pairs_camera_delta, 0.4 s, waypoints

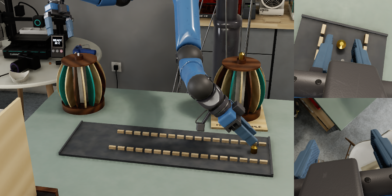R -365 -273 1786, 16 98 -10, -66 3 -75, 94. L 315 116 1280, 72 67 20, -16 43 -89, 36. Base. Camera 1593, -2 -90 -43

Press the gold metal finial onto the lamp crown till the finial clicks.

R: position x=+0 y=+0 z=+0 | L: position x=+4 y=+9 z=+3 rotation rx=-0.1 ry=+0.2 rz=+0.2 | base forward=+0 left=+0 turn_left=+0.0
